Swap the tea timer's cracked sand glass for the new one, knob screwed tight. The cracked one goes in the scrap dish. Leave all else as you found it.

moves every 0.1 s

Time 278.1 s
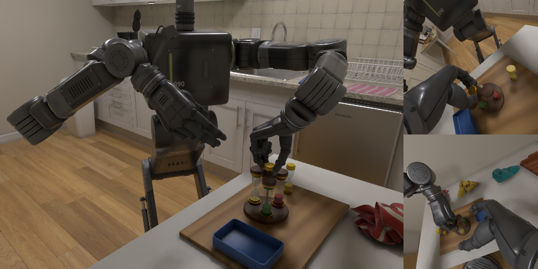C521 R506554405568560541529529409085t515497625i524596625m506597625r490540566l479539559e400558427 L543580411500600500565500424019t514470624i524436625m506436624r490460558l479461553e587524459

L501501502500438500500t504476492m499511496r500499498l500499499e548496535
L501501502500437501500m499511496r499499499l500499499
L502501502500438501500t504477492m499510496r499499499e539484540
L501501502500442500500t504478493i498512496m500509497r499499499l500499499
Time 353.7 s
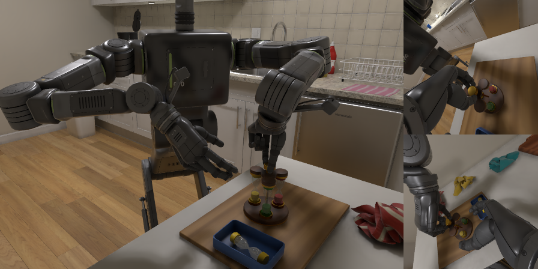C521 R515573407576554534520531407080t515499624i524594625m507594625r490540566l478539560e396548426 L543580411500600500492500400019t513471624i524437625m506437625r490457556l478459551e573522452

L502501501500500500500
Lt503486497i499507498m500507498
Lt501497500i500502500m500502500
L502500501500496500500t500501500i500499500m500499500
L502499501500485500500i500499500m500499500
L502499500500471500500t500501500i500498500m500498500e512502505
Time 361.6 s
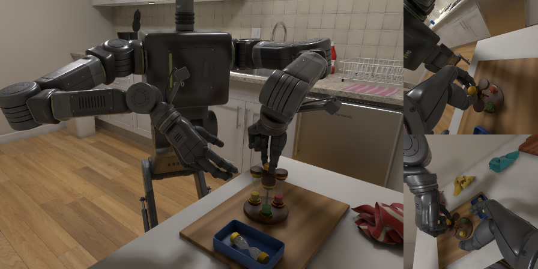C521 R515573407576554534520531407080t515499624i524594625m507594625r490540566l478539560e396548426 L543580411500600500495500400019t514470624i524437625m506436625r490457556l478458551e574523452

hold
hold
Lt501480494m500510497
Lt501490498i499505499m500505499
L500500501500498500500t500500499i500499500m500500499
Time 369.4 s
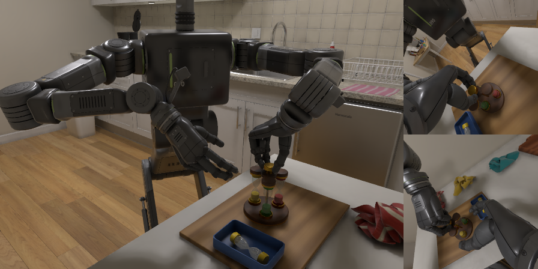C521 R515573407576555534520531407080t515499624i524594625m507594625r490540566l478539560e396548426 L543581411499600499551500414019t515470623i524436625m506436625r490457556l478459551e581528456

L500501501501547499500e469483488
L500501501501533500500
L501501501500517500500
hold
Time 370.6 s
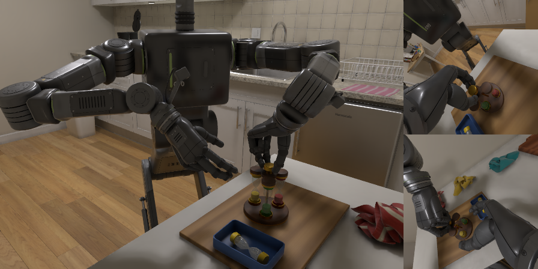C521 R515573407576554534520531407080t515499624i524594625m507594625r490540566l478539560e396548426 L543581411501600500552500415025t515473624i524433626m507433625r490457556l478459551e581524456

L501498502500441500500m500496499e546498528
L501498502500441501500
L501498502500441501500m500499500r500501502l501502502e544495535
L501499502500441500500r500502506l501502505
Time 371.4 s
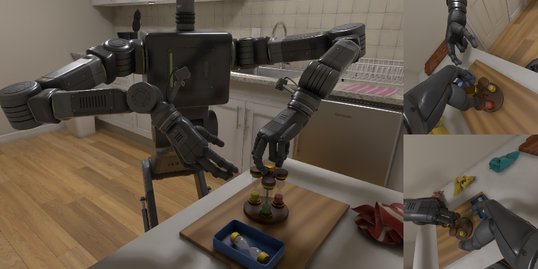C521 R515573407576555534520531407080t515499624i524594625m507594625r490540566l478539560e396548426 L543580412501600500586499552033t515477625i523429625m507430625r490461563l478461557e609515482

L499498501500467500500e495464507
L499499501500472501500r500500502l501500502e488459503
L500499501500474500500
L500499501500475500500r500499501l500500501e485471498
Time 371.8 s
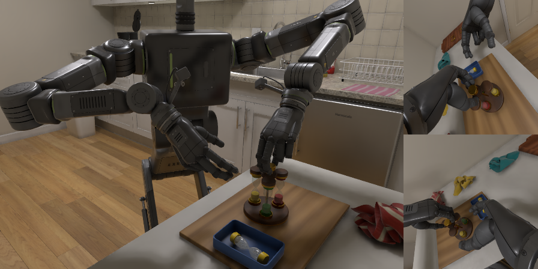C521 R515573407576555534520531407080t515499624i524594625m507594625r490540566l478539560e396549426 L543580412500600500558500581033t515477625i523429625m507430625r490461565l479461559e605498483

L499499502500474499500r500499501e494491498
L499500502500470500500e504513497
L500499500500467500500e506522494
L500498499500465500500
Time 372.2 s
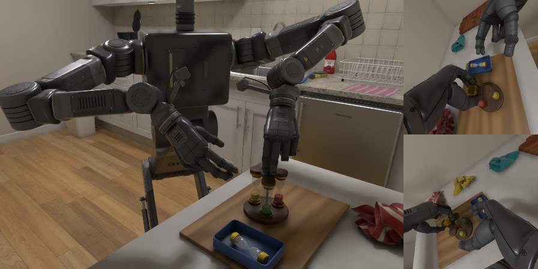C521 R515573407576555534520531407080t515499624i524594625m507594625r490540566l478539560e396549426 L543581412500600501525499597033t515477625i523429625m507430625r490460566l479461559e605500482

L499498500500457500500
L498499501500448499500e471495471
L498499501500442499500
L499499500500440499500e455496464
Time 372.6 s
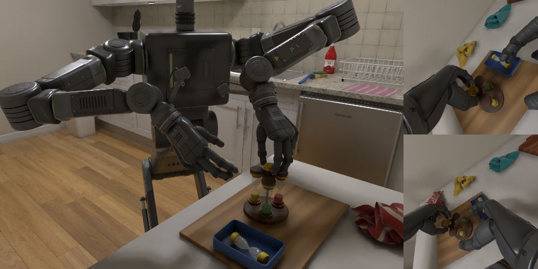C521 R515573407576555534520531407080t515499624i524594625m507594625r490540566l478539560e396549426 L542580412499600500447499585033t515477625i523429625m507430625r490460566l479461559e595500471

L499499500500441499500
L499499501500441499500e455505470
L499500501501441500500
L500500501501442500500
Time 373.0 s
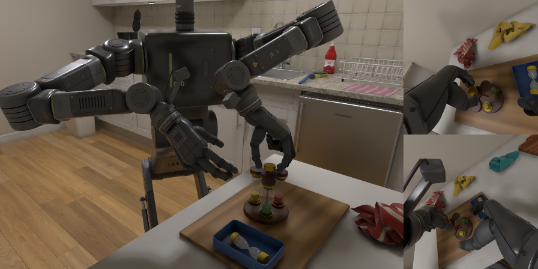C521 R515573407576555534520531407080t515499624i524594625m507594625r490540566l478539560e396549426 L542580411500600500404500528033t515477625i523429625m507430625r490460566l479461559e579502459

L500500501501451500500e475513485
L500499502501465500500
L500499502500480500500
hold
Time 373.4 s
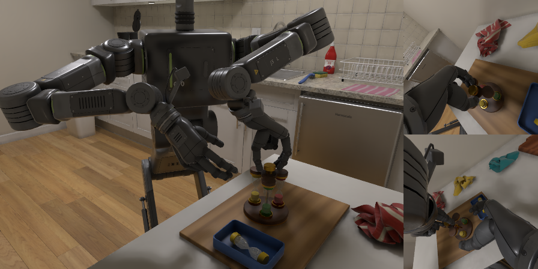C521 R515573407576554534520531407080t515499624i524594625m507594625r490540566l478539560e396548426 L542580411500600500404500473033t515477625i523429625m507430625r490460566l479461559e571507454

hold
hold
Lt500494500i500505500m500505500
hold
Lt500494500i500505500m500506500
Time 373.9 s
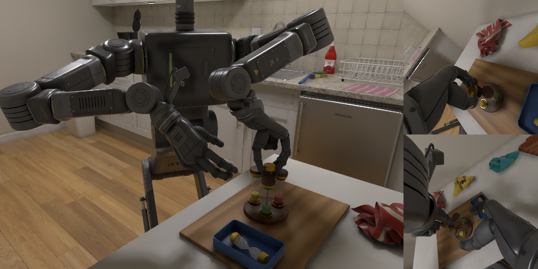C521 R515573407576554534520531407080t515499624i524594625m507594625r490540566l478539560e396548426 L542581411500600500404500473027t515474625i523432626m507432626r490460566l479461559e571507454

Lt500499500i500501500m500501500
L500499501500500500500t500493498i500504499m499504498r500500499
Lt501482494i499509497m499509496r500500497l500499498
Lt502474490i498514495m499513494l501500497
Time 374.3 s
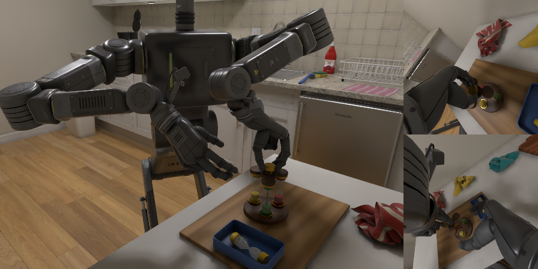C521 R515573407576554534520531407080t515499624i524594625m507594625r490540566l478539560e396548426 L542581411500600500404500473021t515470624i524434625m506434625r490460565l479461559e571507454

Lr500500497l501499497
L501499501500505500500t503475490i498515495m500514494r500500497l501499498
L501500501500517500500t503475490m500513495r500500497l500500498
L501501501499532500500r500500497l500500498
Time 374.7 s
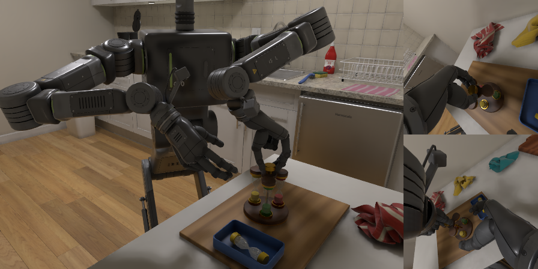C521 R515573407576554534520531407080t515499624i524594625m507594625r490540566l478539560e396548426 L542581411500600501401500483019t515469624i524435625m506435625r490460561l479460555e572506455

L502501501499547501500e521487513
L502501501500557501500t502476491i498514496r500499497l500499498
L502501501500561500500e537488524
L501501501500561500500t503476492i498512497m500511496l500499498
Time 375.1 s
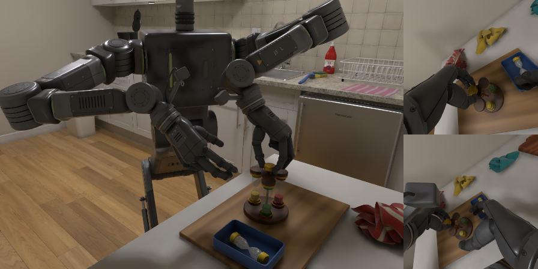C521 R515573407576554534520531407080t515499624i524594625m507594625r490540566l478539560e396549426 L542581412500600500417500556019t515469624i524435625m506436625r490459558l479459553e584501462

L501502501500561501500t503477492r499499498e544499532
L501502501500560501500t503478492i498511496m500510496
L501502501500557501500t503479493i498510497m500509497r500499499l500499499e537505533
L501502501500553501500t502480493r500498499
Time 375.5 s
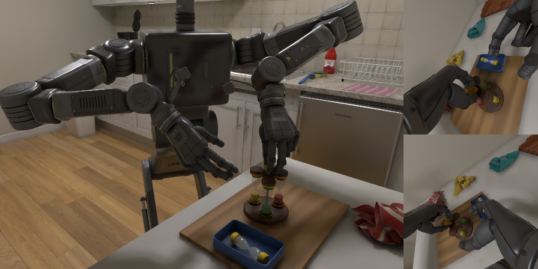C521 R515573407576555534520531407080t515499624i524594625m507594625r490540566l478539560e396549426 L542581412500600501496499600019t515470624i523435625m506436625r490458556l478458551e600501476

L501502501500543501500t502479493e516497520
L500502501500534501500
L500502501500529500500i499511497e502494506
L500502501500528501500e505505504
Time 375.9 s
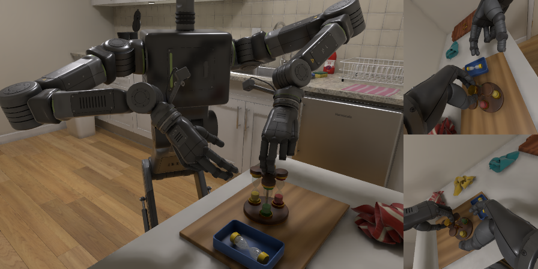C521 R515573407576555534520531407080t515499624i524594625m507594625r490540566l478539560e396548426 L543581412501600500545499589019t515470624i524435625m506436625r490457556l478458551e605499483

L500501500500528501500e513524504
L500501500500529501500e516540502
Re499500500 L500501501500530501500e514546500
L500501501500529501500e508545497
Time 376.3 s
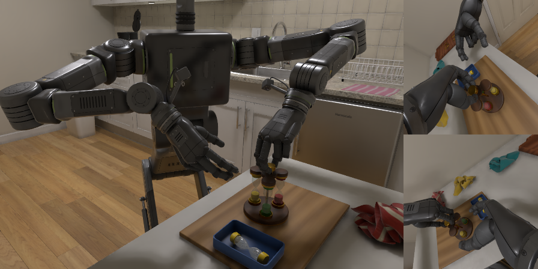C521 R515573407576555534520531407080t515499624i524594625m507594625r490540566l478539560e396549426 L543581412500600499577500564019t515470624i524435625m506436625r490457556l478458551e610512484

L499501500501534500500e501550491
L499501500501543500500t501480494i498510497m500508497e490553481
L500502501501551501500
L500502501501557501500
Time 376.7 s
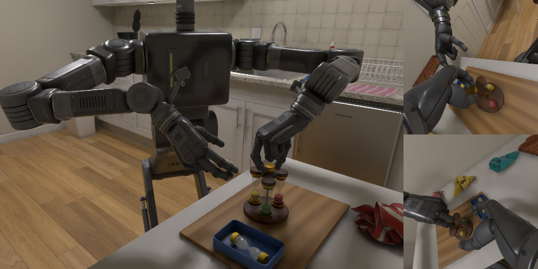C521 R515573407576555534520531407080t515499624i524594625m507594625r490540566l478539560e396548426 L543581411500600500600500506019t516470624i524435625m506436625r490457556l478458551e607530477

L500501501501560501500
L499502501501562500500t501482494e454501460
L499502501500562500500
L499501501500561500500t500482494m500508497e450492466
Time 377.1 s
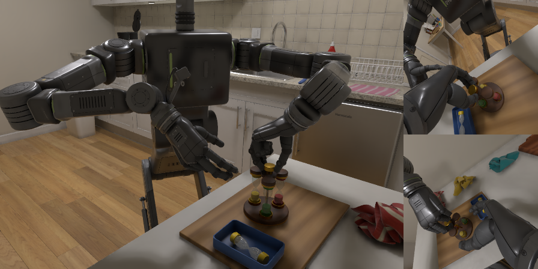C521 R515573407576555534520531407080t515499624i524594625m507594625r490540566l478539560e396548426 L543581411500600499576499435019t517470624i524435625m506436625r490457556l478458551e590532462

L499501502501558500500e454485473
L500501502501547500500t498481493e464480481
L500501501501535499500
L500501502501526499500t497480493i499512496m500508497e482492493
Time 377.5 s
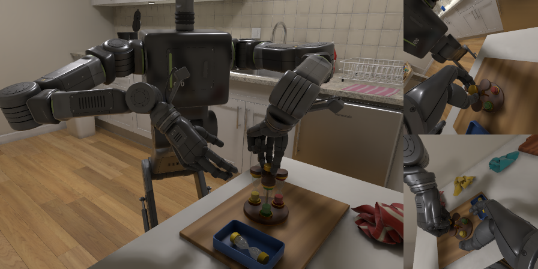C521 R515573407576554534520531407080t515499624i524594625m507594625r490540566l478539560e396548426 L542581411500600500518500402019t518469624i523434625m506436625r490457556l478458551e576525453

L501501502501519500500t497479493i499513496
L501501502500512500500t495479492m500508497
L501501502500507500500
L501500502500505500500
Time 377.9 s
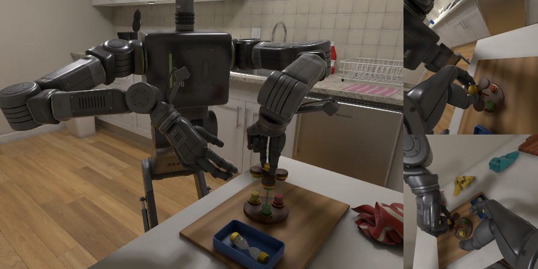C521 R515573407576554534520531407080t515499624i524594625m507594625r490540566l478539560e396549426 L542581411500600500499500400019t519469624i524434625m506437625r490457556l478458551e574524452

L501499501501505500500
L501499501501504499500
L501499502500503500500t493479493e497497498
L501499502500502500500e499497500
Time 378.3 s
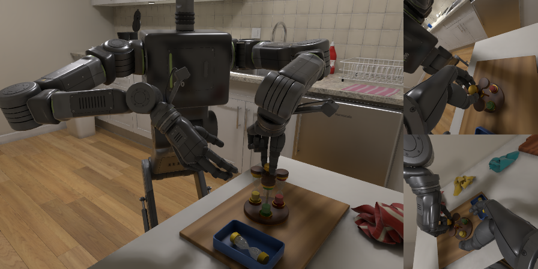C521 R515573407576554534520531407080t515499624i524594625m507594625r490540566l478539560e396549426 L542581411500600500493500400019t518469624i524434625m506437625r490457556l478458551e573524452

Le499498500
L500499501500501500500
Lt493480492i498512496m501507497
Lt495483494i498511497m500506498
Lt497492498i499505499m500503499
L501498502t501500500i501500500m499500500
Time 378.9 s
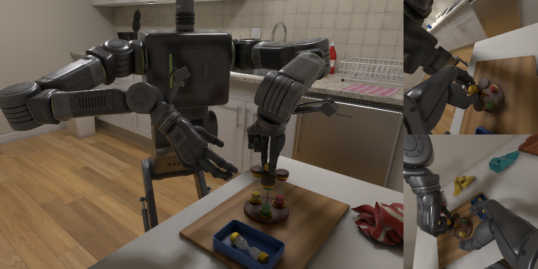C521 R515573407576554534520531407080t515499624i524594625m507594625r490540566l478539560e396549426 L542581411500600501493501400020t517470624i524434626m506436625r490457556l478458551e572523452

L501493502t501501500i500499500m500499500
L501486501t500501500i500499500m500498500e498487501
L502483504498495501500t500501500i500498500m500498500e507483505
L504485507494489501500t500504500i500496500m500496500r500501501l500501501
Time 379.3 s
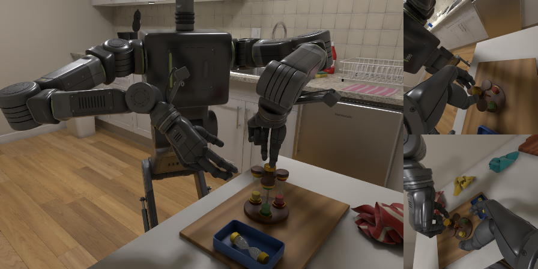C521 R515573406577554534520531407080t515499624i524594625m507594625r490540566l478539560e396548426 L542576411499600499495499400023t517471624i524432626m505434625r490457556l478458551e573519453

L510484514491480503500t499510500i500491500m501491500r500501502l500500503
L514477522489473504500t498515500i500487500m501486500r500502506l500501504
L518473527487469505500t498515500i500487500m501485500r500501504l501502506e559482541
L518472529486468505500i500492500r500501507e556481549
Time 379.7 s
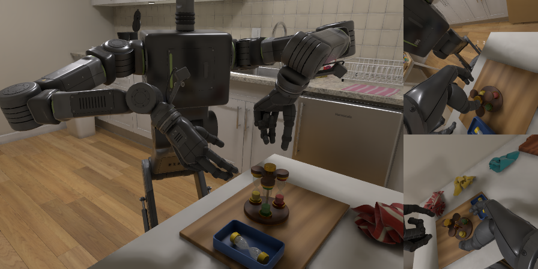C521 R515573407576555535520531407080t515499624i524594625m507594625r490540566l478539560e396549426 L548567420499598480535482408055t515488624i524417626m506418625r490459561l478460557e593513465

L516473529487469505500r500501505l500500502e549487550
L514474526488471505500r500501503l500500502e541489550
L511482520491477504500r500500501
L507489512494484503500r500500501
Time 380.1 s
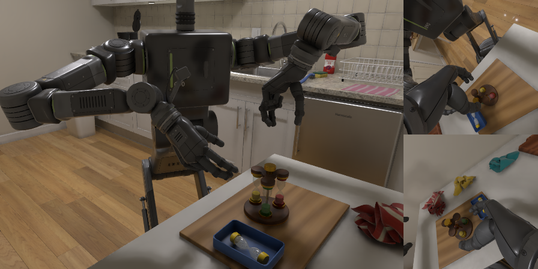C521 R515573407576555534520531407080t515499624i524594625m507594625r490540566l478539560e396549426 L553558429504594465567472431060t515491624i524416626m507415625r490460565l478460559e610508485

L503495506497491501500l501501501
L501497502
L500498501499499500500
hold
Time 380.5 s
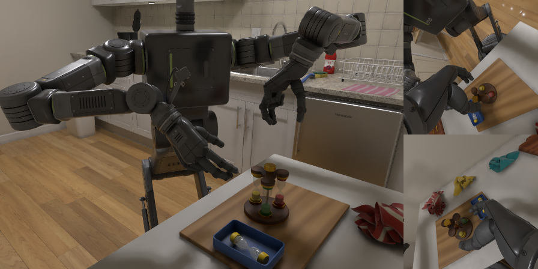C521 R515573406576555534520531407080t515499624i524594625m507594625r490540566l478539560e396549426 L554557429505593463571470436060t515491624i524416626m507415625r490460566l479461560e612508489

hold
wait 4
L499499501
L498499501
hold
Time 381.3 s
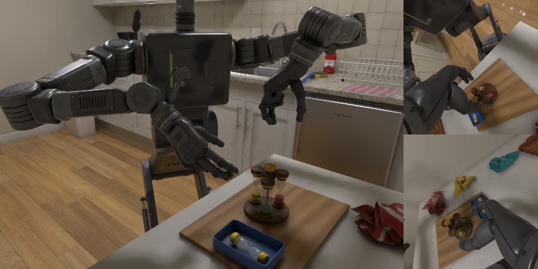C521 R515573407576555534520531407080t515499624i524594625m507594625r490540566l478539560e396549426 L554557429505593463571470436060t515491624i524416626m507415625r490460566l479461560e612508489

hold
hold
hold
hold
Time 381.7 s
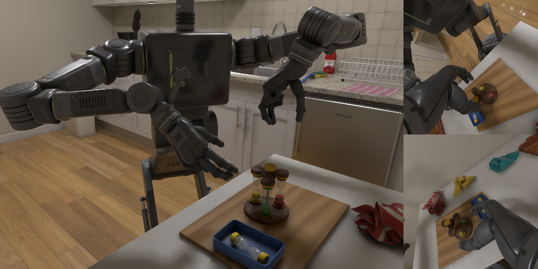C521 R515573407576555534520531407080t515499624i524594625m507594625r490540566l478539560e396549426 L554557429505593463571470436060t515491624i524416626m507415625r490460566l479461560e612508489

hold
hold
L500499501
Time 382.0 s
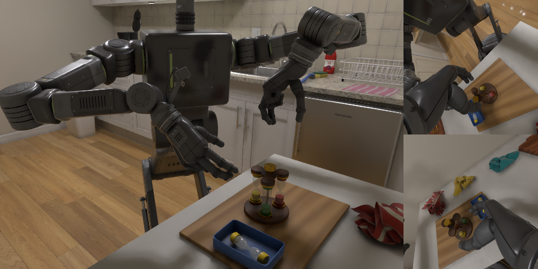C521 R515573407576555534520531407080t515499624i524594625m507594625r490540566l478539560e396549426 L554557429505593463571470436060t515491624i524416626m507415625r490460566l479461560e612508489

done
